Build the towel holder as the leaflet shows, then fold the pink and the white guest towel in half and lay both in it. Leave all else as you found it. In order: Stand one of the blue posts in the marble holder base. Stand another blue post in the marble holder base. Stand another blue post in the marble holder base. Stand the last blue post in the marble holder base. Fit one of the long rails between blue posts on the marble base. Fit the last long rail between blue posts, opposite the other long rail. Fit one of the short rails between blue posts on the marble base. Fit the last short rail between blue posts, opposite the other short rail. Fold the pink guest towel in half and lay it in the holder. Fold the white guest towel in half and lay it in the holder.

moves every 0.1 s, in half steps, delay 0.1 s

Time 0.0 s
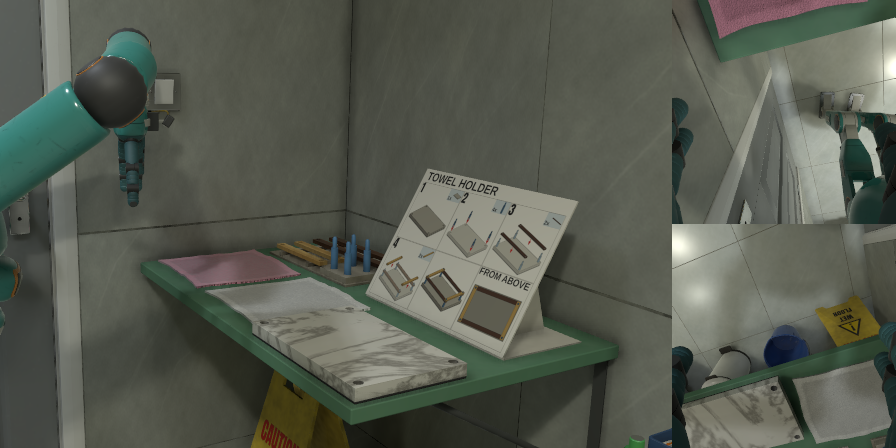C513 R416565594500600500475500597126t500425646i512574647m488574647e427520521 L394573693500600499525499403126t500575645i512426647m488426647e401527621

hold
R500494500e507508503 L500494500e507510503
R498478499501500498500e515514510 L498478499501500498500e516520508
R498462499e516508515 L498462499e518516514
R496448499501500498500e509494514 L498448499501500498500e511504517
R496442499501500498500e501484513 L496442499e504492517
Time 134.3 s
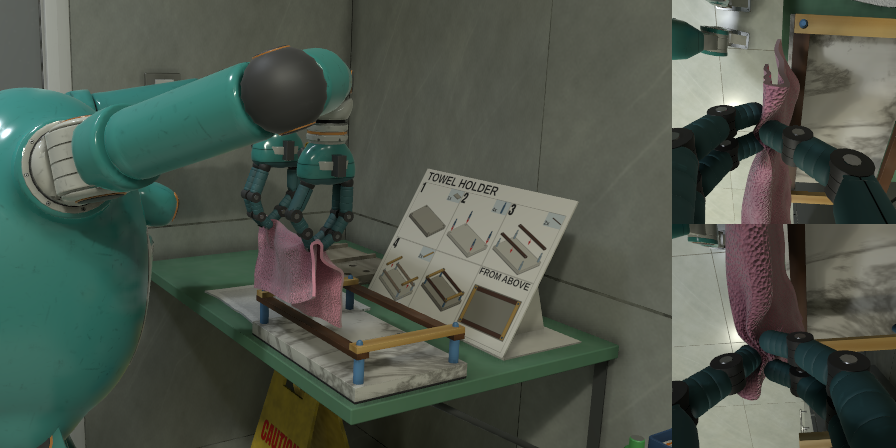C513 R498574546500600500586500551000t500476644i512492643m488493643e487515472 L478572580500600499586500551000t500492641i512479646m488479646e446528648

hold
R502530501 L499530502
R502560504e508514505 L501560503
R506576506e513520509 L504576505
R514574511501498498500e517524514 L511574509501498498500e500534507
R530564519 L526564519
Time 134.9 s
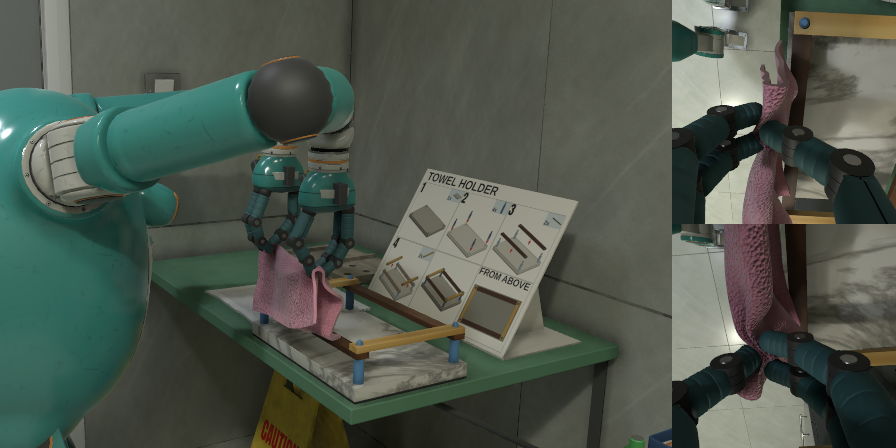C513 R500589547500600500586500551000t500476644i512492643m488493643e490520474 L479587582500600500586500551000t500492641i512479646m488479646e446536649

R547544527 L544544528
R553538532 L552540534
R552536533 L555538533
R552536531 L553536532
R550538530 L549538531
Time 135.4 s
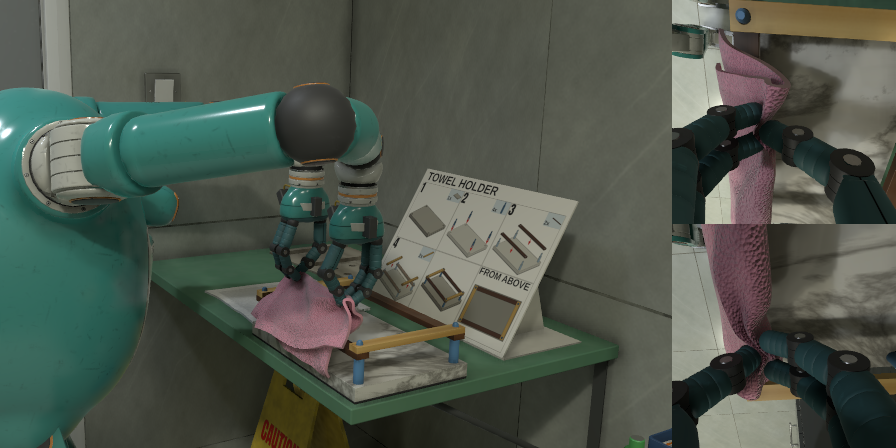C513 R513600556500600500586500551000t500476644i512492643m488493643e496526484 L492598590500600500586500552000t500492641i512479646m488479646e446542649

R548538529 L545540529
R547540527 L544542528
R541538524e514518537 L541540524
R536536521 L536536521
R530532519 L530532519
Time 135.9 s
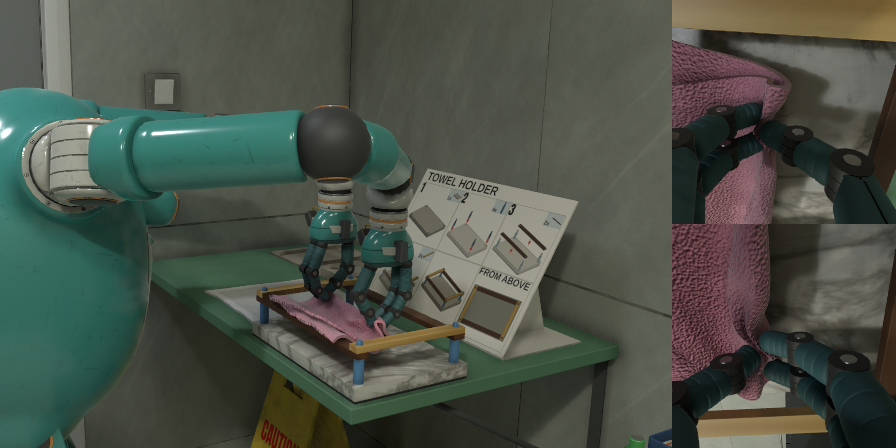C513 R525610563500600500586500551000t500476644i512492643m488493643e500532494 L504608597500600500586500552000t500492641i512479646m488479646e447548646

R525532516 L525530516
R515518510 L515518510
R505506503
L500500500
hold
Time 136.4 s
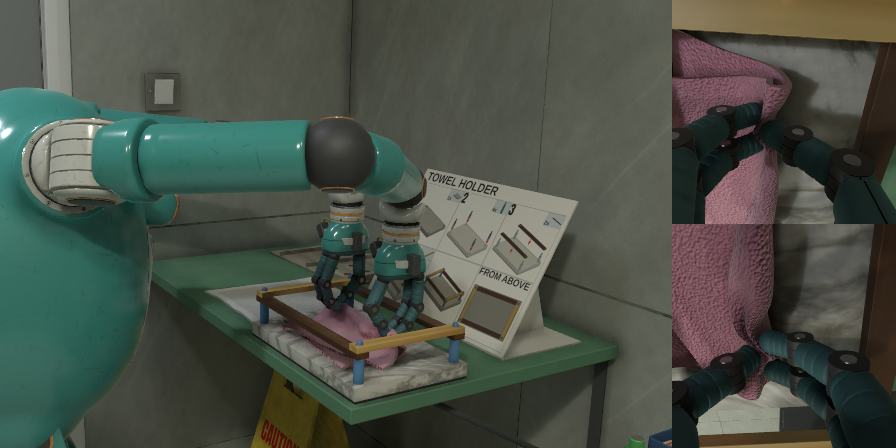C513 R528614565500600500586500552000t500476644i512492643m488493643e502535498 L507612599500600500586500551000t500492641i512479646m488479646e447550644

Rt500515495 Lt500489493
Rt500513497i500500498m500499498 Lt500498497i500513496m500511497
Rt500508500i500515502m500514502 Lt500514503i500508499m500506499
Rt500505502i500524504m500521503 Lt500520504i500504501m500503501
Ri500523504m500521503 Lt500524505i500501501m500501501
Ri500519502m500519502 Lt500519503
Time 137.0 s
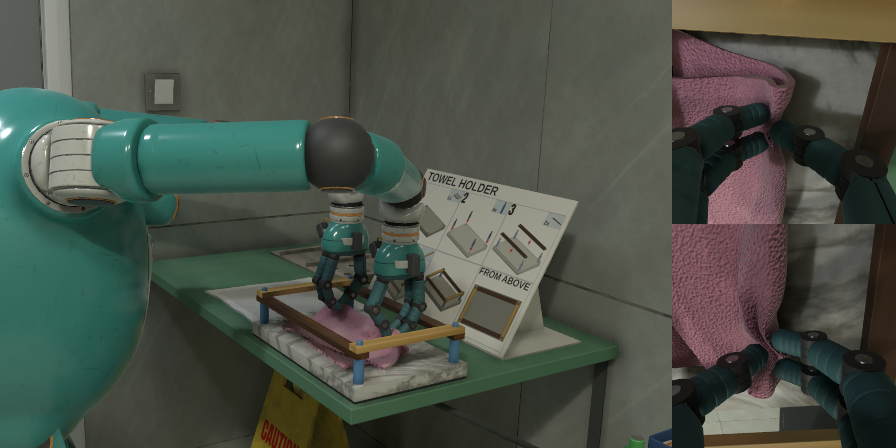C513 R528614565500600500586500551009t500481645i512509645m488508645e502535497 L507613599500600500586500552006t500507644i512483646m488483646e447550644

Rt500499500i500507500m500509501 Lt500509501i500499500
Ri500501500m500502500
hold
hold
Ri500499500m500499500 L501498498
hold
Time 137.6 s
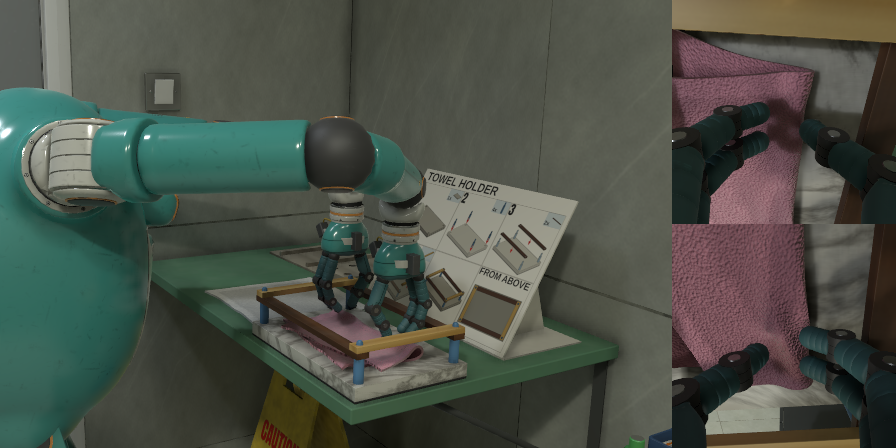C513 R528614565500600500586500551021t500481645i512519647m488518646e502535497 L507612599500600500586500552020t500520646i512482647m488482647e447550644

R500498500
hold
R500494500t500496500i500504500m500505500 L500494500t500504500i500496500m500496500
R500472500t500487500i500513500m500513500 L499472502t500512500i500488500m500487500
R498448503500498500500t500480500i500520500m500520500 L497448505t500520500i500480500m500480500
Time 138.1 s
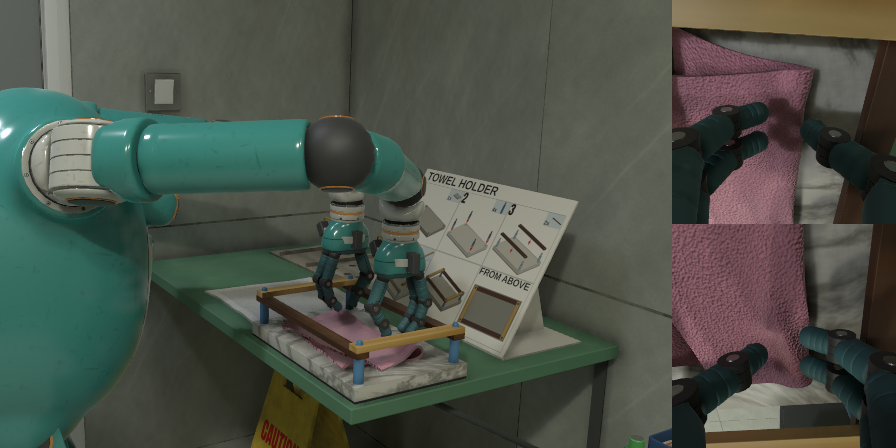C513 R528612565500600500586500551029t500476645i512522647m488523646e501534497 L507610599500600500586500552028t500524646i512478647m488478647e447549645

R493440515500490500500 L489436521m500483500e493460526
R485446526499478502500 L477442543e484462547
R483462534499460502500 L468466565e474480566
R480478539500442500500 L461492579499502502500e464496579
R478490545500434500500 L454504590
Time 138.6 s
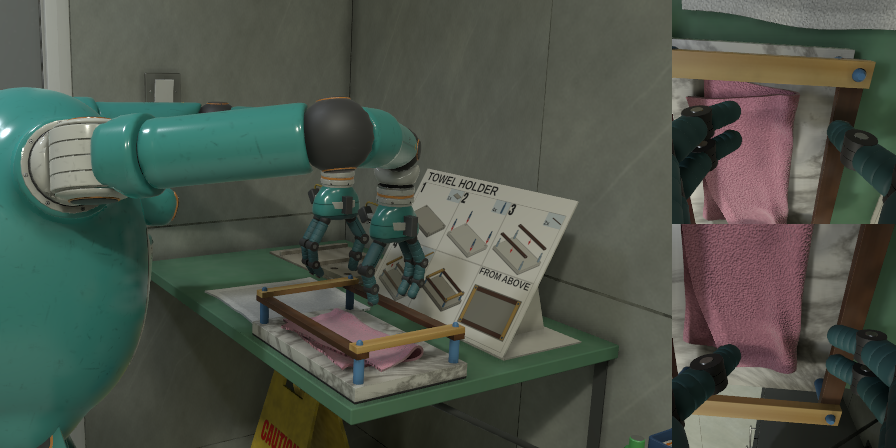C513 R525600572500600500567500574061t500460645i512538647m488538646e502530501 L501599612500600500586500551061t500540646i512462647m488461647e442542659

R476494549498432499500 L452504593
R474498552500432500500e504500543 L451504595
R472498551500434500500e504498543 L451506595
R472498551500432500500e502502544 L452506597502502501500
R474500552500432500500e501506543 L450508596
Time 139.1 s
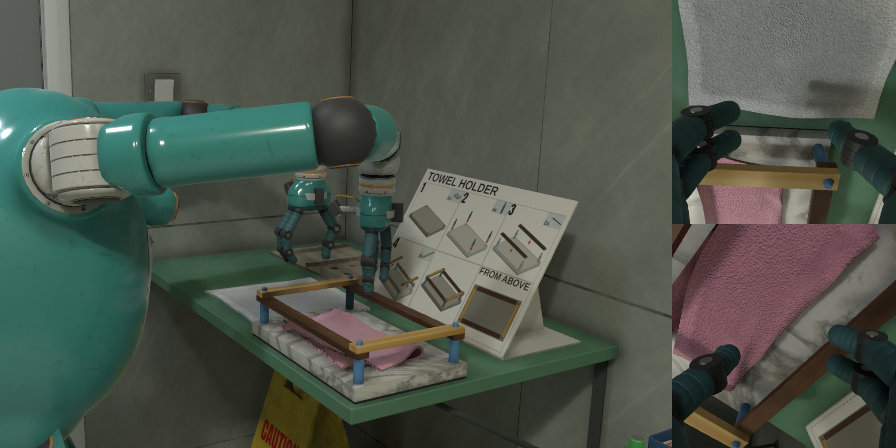C513 R517599585500600499510501599061t500460645i512538647m488538646e503530513 L488600638500600500586500550061t500540646i512462647m488461647e425543680

R474496552501432498500 L453504596
R471498553500432500500 L450506596
R474500552500434500500 L452506593499502502500
R475498553500432500500 L454506590
R474498552500432500500 L461506575
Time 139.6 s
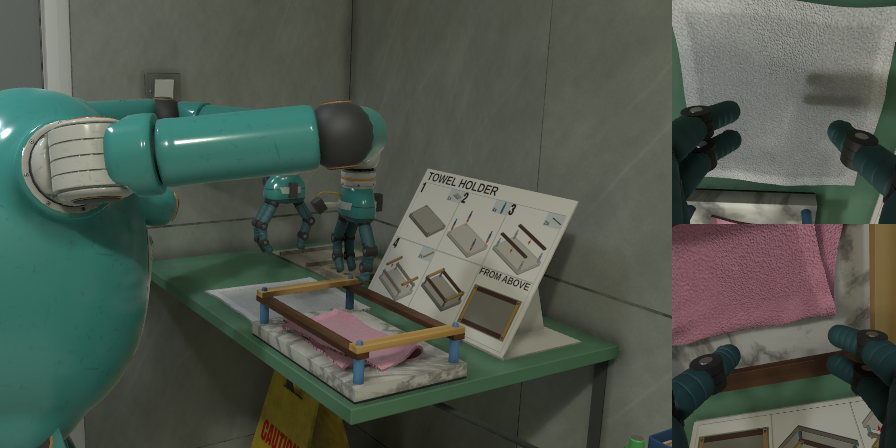C513 R510598600500600500449500586061t500460645i512539647m488538646e502532526 L475602663500600500587500549061t500540646i512462647m488461647e406542693

R472498551500432500500e490500548 L472502555e459490519
R472498551501432498500e489498547 L486500529
R474498552501434498500e488502549 L497500508
R474500552500432500500e486506551 L500502500500500500500
R474500552500432500500e485506550
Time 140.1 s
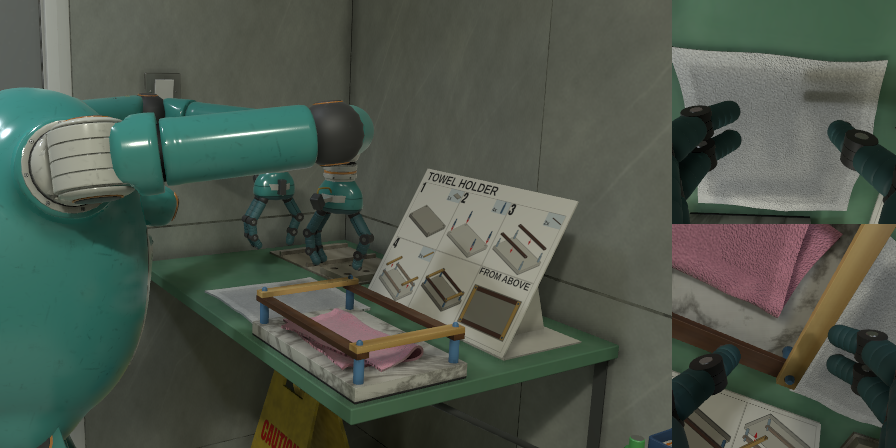C513 R503598614500600499408500539061t500460645i512539647m488538646e499533539 L471602671500600500587500549061t500540646i512462647m488461647e400541695

R474496552502432501500e480506549
R474496552500432500500e478506550
R472500551500432500500e476506551
R472502551500434500500e478506550
R478500545501438498500e477504543
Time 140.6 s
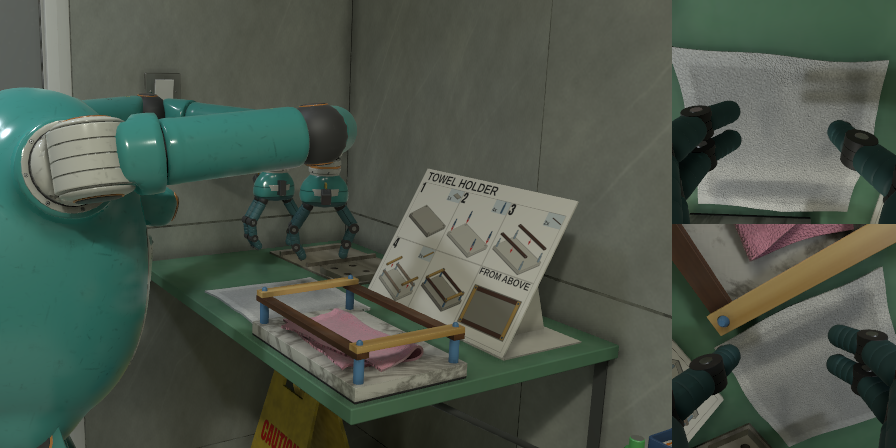C513 R496598628500600499403500477061t500460645i512539647m488538646e493535553 L471602671500600500587500549061t500540646i512462647m488461647e400541695

R481506538501446498500e480508535
R487518525503466499500e485512524
R493530515502484501500e491518513
R498522506
hold
